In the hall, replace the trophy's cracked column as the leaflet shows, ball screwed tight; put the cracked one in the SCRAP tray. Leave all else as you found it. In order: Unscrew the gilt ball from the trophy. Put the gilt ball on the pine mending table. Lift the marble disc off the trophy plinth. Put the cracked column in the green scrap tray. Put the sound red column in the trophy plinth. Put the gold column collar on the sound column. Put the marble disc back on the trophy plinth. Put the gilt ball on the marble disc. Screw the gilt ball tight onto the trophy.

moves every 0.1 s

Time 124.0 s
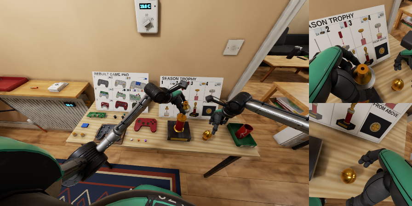C545 R582625328483593466541538583082t515498625i524595625m506595625r490540566l479539560e617553249 L536596339557580483471500404034t515487624i515421625m506455563r490457556l478458551e441600279

L500507500
L500507500
L500507500
L500507500
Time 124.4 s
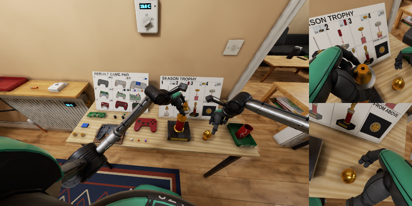C545 R582625328483593466541538583082t515498625i524595625m506595625r490540566l479539560e617553249 L537599339557580483471500404034t515487624i515422625m506455563r490457556l478458551e441600278

L499507500
L500508500
L500507500
L500507500
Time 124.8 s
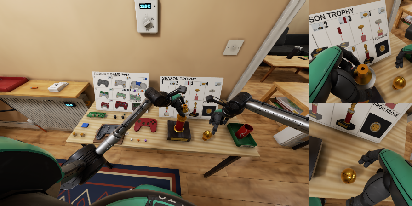C545 R582625328483593466541538583082t515498625i524595625m506595625r490540566l479539560e617553249 L536601339557580483471500404034t515487624i515422625m506455563r490457556l478458551e440601277

L499507500
L500507500
L500507500
L500507500
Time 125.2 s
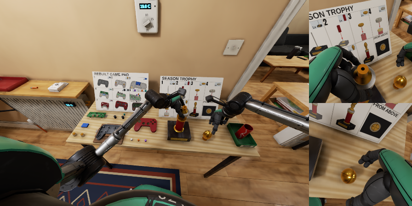C545 R582625328483593466541538583082t515498625i524595625m506595625r490540566l479539560e617553249 L536604339557580483471500404034t515487624i515422625m506455563r490457556l478458551e440601276

L500507500
L500507500
L500506500
L499507500
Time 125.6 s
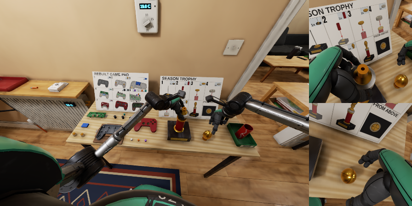C545 R582625328483593466541538583082t515498625i524595625m506595625r490540566l479539560e617553249 L536606339557580483471500404034t515487624i515422625m506455563r490457556l478458551e439602275

L500507500
L500507500
L500506500
L499507500
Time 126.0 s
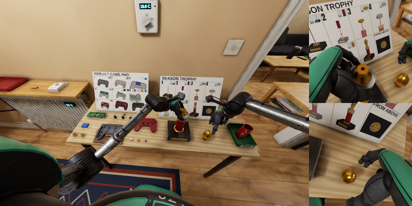C545 R582625328483593466541538583082t515498625i524595625m506595625r490540566l479539560e617553249 L536609339557580483471500404034t515487624i515422625m506455563r490457556l478458551e439602274

L500507500
L500507500
L500505500
L500505500
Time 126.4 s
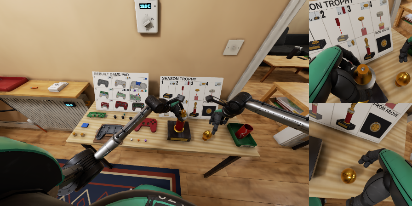C545 R582625328483593466541538583082t515498625i524595625m506595625r490540566l479539560e617553249 L536611339557580483471500404034t515487624i515422625m506455563r490457556l478458551e439603273

L500504500
L500504500t499485498
L500503500
L500504500
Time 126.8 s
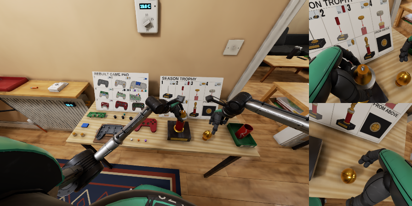C545 R582625328483593466541538583082t515498625i524595625m506595625r490540566l479539560e617553249 L537612339557580483472500404034t514487624i515422625m506455563r490457556l478458551e439603273

L500504500
L500505500
L500501500
hold
L500501500
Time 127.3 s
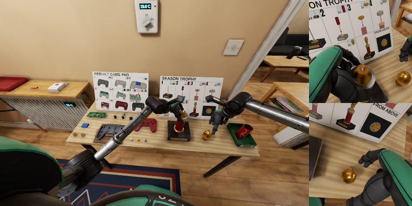C545 R582625328483593466541538583082t515498625i524595625m506595625r490540566l479539560e617553249 L536612339557580483472500404034t514487624i515422625m506455563r490457556l478458551e439603273

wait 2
Lt501484498
R500503500t500504500i500495500m500495500 Lt500491499i501508499
R500507501t500509500i500490500m500489500 Lt500499500i500501500
R499514501t500510500i500490500 Lt500501500i500499500
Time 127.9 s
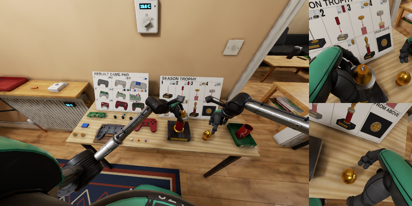C545 R582626328483593466541538583073t515503625i524590626m506590625r490540566l479539560e617553249 L536612339557580483472500404035t514488624i515421625m506455563r490457556l478458551e439603273

R499521501t500503500i500499500m500499500r500500499 Lt500502500i500499500
R499527501t500499500i500499500m500499500 L498499500t500502500i500498500
R499529501t500502500i500498500m500498500 L495495501t500502500i500498500
R499528500t500504500m500496500 L490488503t500507500i500492500m500501504r500501502l500501501
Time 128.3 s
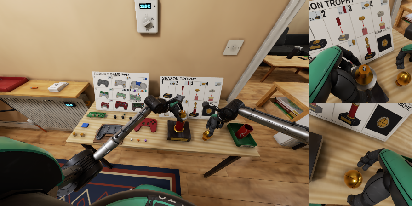C545 R582637328483593466541538583063t515507625i524585626m506585625r490540566l479539560e615557251 L535611339557580483472500404040t514491624i515418625m506455563r490457556l478458551e438603273

R500524500t500499500i500499500m500499500 L484479505t500512500i500487500m500500506r500501504l501502504
R499519500t500499500m500499500 L478473510500499500500t500511500i500487500m500500506r500503505l501503504
R500513499t500505500i500497500m500497500l500500499 L471471517500498500500m500500506r500501506l501501504
R500507500t500499500i500499500m500500501l499500500 L466473524500496500500t501503500m500501505l500500503
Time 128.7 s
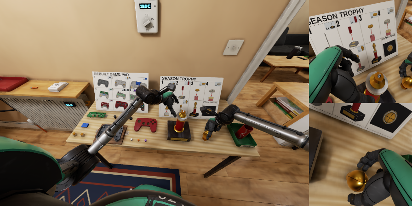C545 R582643328483593466541538583060t515508625i524584626m506583625r490540566l479539559e613560252 L527601343558580484473500404058t514502624i515404625m506456570r490460562l478461555e434600276

Rt500500499i500499500m500499500l500500501 L461475531500493500500m500501504r500499503l500500503
Rt500500499i500501500m500502500r500500501l500500501 L460477535500491500500m500500502r500500502
Rt500501500 L460478537500491500500
Rm500501500 L464481532500492500500r500501501l501500501
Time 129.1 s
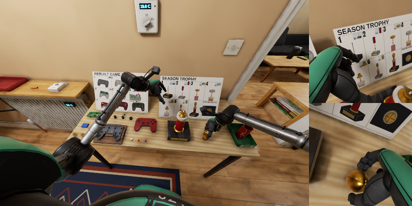C545 R582644328483593466541538583059t515509624i524583626m506584625r490540566l478539560e613561252 L510590359559580491485500401059t515504624i515404625m506456574r490459565l478461558e429596281

L474487524500494500500l501500501
L484493514500496501500r500500501
hold
hold
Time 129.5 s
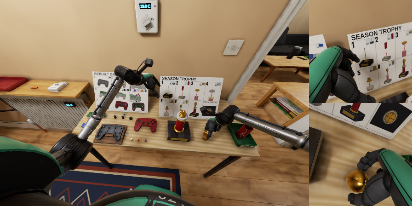C545 R582644328483593466541538583059t515509625i524584626m506584625r490540566l478539560e613561252 L504587364559580494490500401059t515504624i515404625m506456574r490460566l479461559e427594284

hold
hold
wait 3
Rt500504500i500495500m500495500
Rt500510500i500490500m500489500
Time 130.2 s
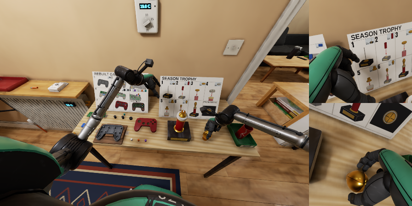C545 R582644328483593466541538583058t515510625i524583626m506583625r490540566l478539560e613561252 L504587364559581494490500401059t515504624i515404625m506456574r490460566l479461559e427594284

Rt500511500i500488500m500488500
Rt500511500i500488500m500488500
Rt500501499i500500499m500499499
Rt500507498i499499499m500498498r500500498l501500498
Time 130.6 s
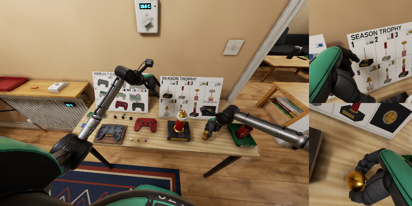C545 R582644328483593466541538583043t515515625i524573626m506574626r490540566l478539560e613561252 L504587364559581494490500401059t515504624i515404625m506456574r490460566l479461559e427594284

Rt501514498i499497499m500496498r500500497l501500497
Rt501514498i499494499m500494498r500500497
R500499500t501514498i499492499m500491498r500500497l501500497
R500494500r500500497
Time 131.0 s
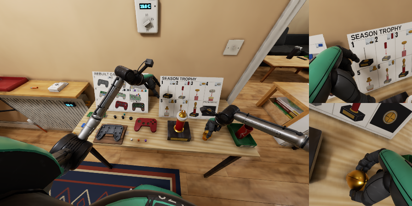C545 R582643328483593466541538583042t515518624i524574625m507575625r490540562l479539556e613561252 L504587364559581494490500401059t515504624i515404625m506456574r490460566l479461559e427594284

R500486500500499500500t500514498r500500497l500500498
R499477500500496500500r500500497l500500498
R497472499500489500500e507484498
R493471499501479500500r500501497l500501498
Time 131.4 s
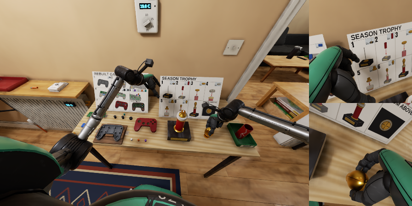C545 R581634328487593465533537587041t515517624i524573625m507574625r490540559l479539554e615557251 L504587364559581494490500401059t515504624i515404625m506456574r490460566l479461559e427594284

R490472499501469500500
R488473499501461500500
R487473499501457500500t501515498r500501498l500501498
R487474498501455500500
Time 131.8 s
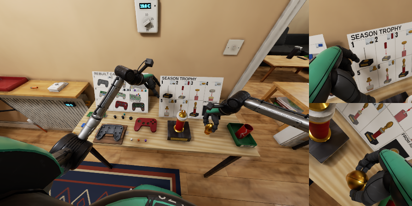C545 R578624328504593464490537593041t515517624i524573625m507574625r490541557l478541552e616552250 L504587364559581494490500401059t515504624i515404625m506456574r490460566l479461559e427594284

R486474497501455501500e500489504
R486475497500455501500r499502499l500501500e499489506
R487474497500455501500e497490508
R487475496501455501500e496493509
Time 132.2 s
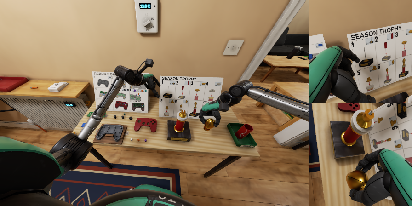C545 R572612327526593475432536564041t515518625i524573625m507574625r490543556l478542551e616549253 L504587364559581494490500401059t515504624i515404625m506456574r490460566l479461559e427594284

R488474496501455501500e496492509
R488475496500455501500e495493510
R489475496500455501500e493492513
R489475496500456501500
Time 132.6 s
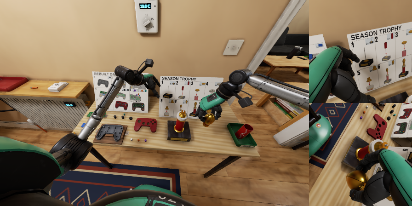C545 R568602327535594495407535512041t515518625i524573625m507574625r490543556l478542551e614546257 L504587364559581494490500401059t515504624i515404625m506456574r490460566l479461559e427594284

R489475497500456500500
R488476498500455500500
R486478501500455501500
R484482504500456501500e483491521
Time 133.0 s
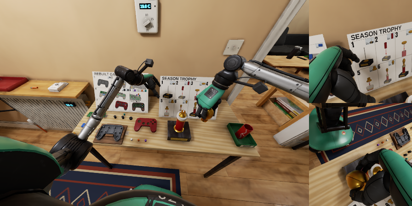C545 R562592327531594516417535456041t515518625i524573625m507574625r490543556l478542551e609544263 L504587364559581494490500401059t515504624i515404625m506456574r490460566l479461559e427594284

R482485507500456501500e480490523
R481486509500456500500e477490524
R480487510500455500500t502515498m499491498e475492523
R480487510500455500500e475486522
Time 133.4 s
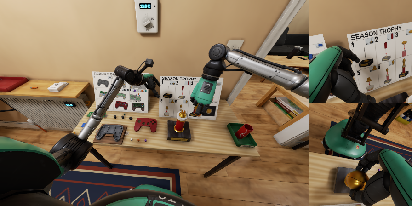C545 R555587331518594530452534419041t515518625i524573625m506574625r490543556l478542551e601541272 L504587364559581494490500401059t515504624i515404625m506456574r490460566l479461559e427594284

R480488510499456500500e476477518
R480489510499456500500e475471517
R480488511500457501500e476471514
R482492510500460500500e478476511
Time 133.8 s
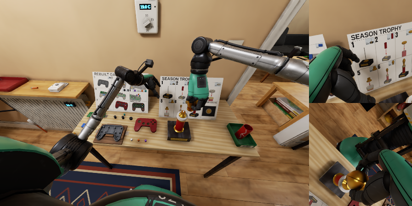C545 R545581336495594533514533407041t516517625i523573625m506574626r490543556l478542551e591531279 L504588364559581494490500401059t515504624i515404625m506456574r490460566l479461559e427594284

R485497509500467500500e482485508
R490506506500477500500
R495513503500487500500
R498515501 L501502499
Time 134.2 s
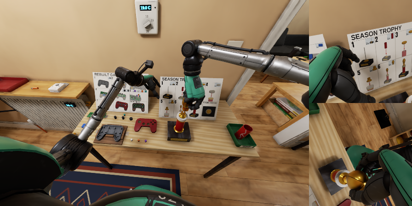C544 R541584339486594530541533415041t516517625i523573625m506574626r490543556l478542551e586529282 L504588364559581494490500401059t515504624i515404625m506456574r490460566l479461559e427594284

R500510500t500515497
hold
hold
hold
hold
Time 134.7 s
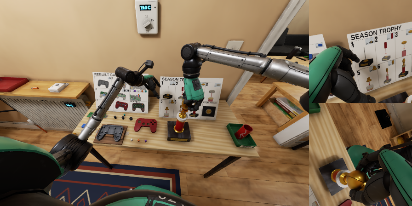C544 R541586339486594530541533415041t516518624i523573625m506574626r490543556l478542551e586530282 L504588364559581494490500401059t515504624i515404625m506456574r490460566l479461559e427594284

R500501500
R499501502502500501500
R497502503503500501500 L500501500
R498504502
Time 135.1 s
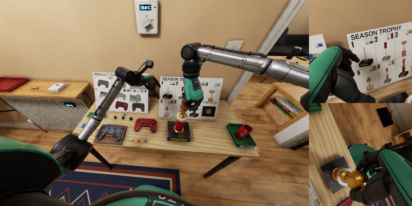C544 R541586340486593532541536416041t516518624i523573625m506574626r490543556l478542551e586531282 L504588364559581494490500401059t515504624i515404625m506456574r490460566l479461559e427594284

R499506500501500500500
R500507500
R500507500
R500506500t499515498
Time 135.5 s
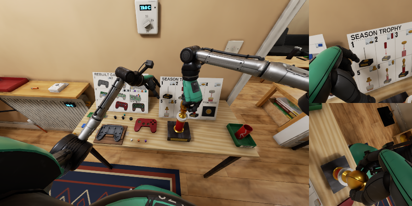C544 R541589340486593533541536416041t515518624i523573625m506574626r490543556l478542551e586532282 L504588364559581494490500401059t515504624i515404625m506456574r490460566l479461559e427594284

R500506499
R500505499
R500505500
R500504501
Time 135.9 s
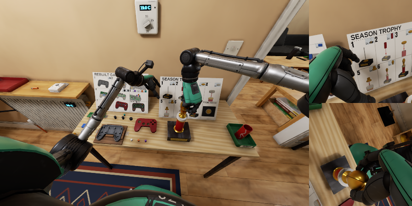C544 R541590340486593533541536416041t514518625i523573625m506574626r490543556l478542551e586533282 L504588364559581494490500401059t515504624i515404625m506456574r490460566l479461559e427594284

R499505501
R499506501
R499507501
R500501501
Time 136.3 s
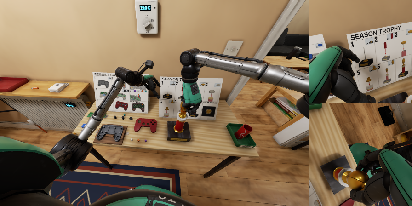C544 R541591340486593533541536416041t514517625i523573625m506574625r490543556l478542551e586533282 L504588364559581494490500401059t515504624i515404625m506456574r490460566l479461559e427594284

hold
hold
Rt502515497
hold
hold
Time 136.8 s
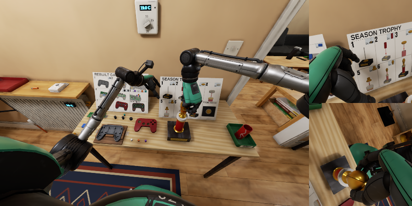C544 R541590340486593533541536416041t514518625i523573625m506574625r490543556l478542551e586533282 L504588364559581494490500401059t515504624i515404625m506456574r490460566l479461559e427594284

R497501500500524500500
R495501500500548500500
R494501500500561499500e500503500
R494501501500562499500e503499498
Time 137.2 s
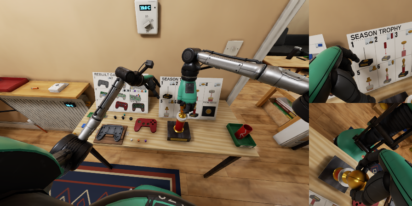C544 R540590339508593535484536408041t515518624i524574625m506575626r490543556l478542551e585535283 L504588364559581494490500401059t515504624i515404625m506456574r490460566l479461559e427594284

R494501502500563500500
R494501504500563500500
R495501505500563500500e511501495
R496501506500563499500e512496494
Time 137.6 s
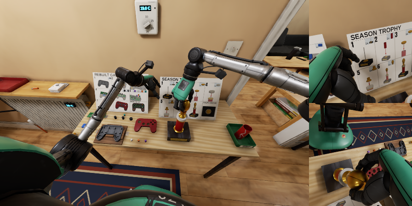C544 R539591340530593520425536444041t516518624i524574626m506574626r490543556l478542551e588536281 L504588364559581494490500401059t515504624i515404625m506456574r490460566l479461559e427594284

R497501506500563499500t499514497i499492498m500491497e515494491
R498501507500563499500e514492491
R499501507501563500500e514491491
R500501507501563499500e513487490
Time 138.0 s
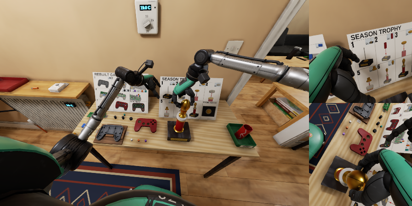C544 R539591340534593486412536531041t517516624i524572625m506573625r490543556l478542551e594533278 L504588364559581494490500401059t515504624i515404625m506456574r490460566l479461559e427594284

R502501506501563499500t498515497i499494499m500493498
R503500506500563499500
R504501506500563499500
R505501505500563499500e501483498
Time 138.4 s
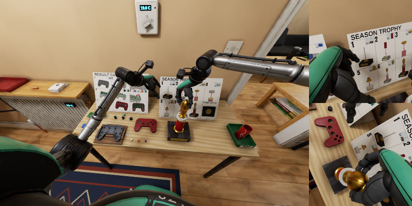C544 R539591341511593466466536587041t515515624i524571625m506572624r490543556l478542551e598529275 L504588364559581494490500401059t515504624i515404625m506456574r490460566l479461559e427594284

R506501503500563499500
R506501502500563498500i499496500m500495499
R506501501499563498500
R506501499499563498500e490490505
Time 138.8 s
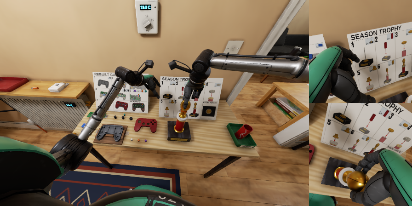C544 R540590341481593469544536582041t513516624i524571625m506572625r490543556l478542551e596524275 L504588364559581494490500401059t515504624i515404625m506456574r490460566l479461559e428594284

R506501498499563499500e488490506
R505501497499563499500e486493508
R504502496499563499500t503516498e485497509
R503501496499563498500e485499509
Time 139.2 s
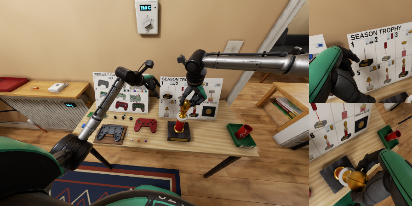C544 R541590341464593495591536520041t513516624i524571625m506573625r490543556l478542551e592522277 L504588364559581494490500401059t515504624i515404625m506456574r490460566l479461559e428594284

R502501495499562499500e486502509
R500501495499558499500e488502507
R500499497499539500500e492502505
R500497499499517500500
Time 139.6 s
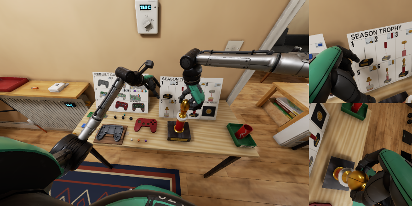C544 R541590340469593518584536460041t514517624i524573626m506574625r490543556l478542551e587523280 L504588364559581494490500401059t515504624i515404625m506456574r490460566l479461559e428594284

Rt503516497i499494498m500492498
R501498500
hold
hold
R500501499
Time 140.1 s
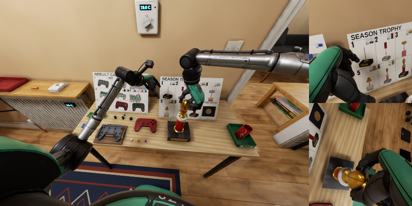C544 R541590340469593517584536459041t514518624i524573625m506574625r490543556l478542551e587523280 L504588364559581494490500401059t515504624i515404625m506456574r490460566l479461559e428594284

Rt504514498i499492499
hold
R500500500
Rt502514498i499493499m500493498
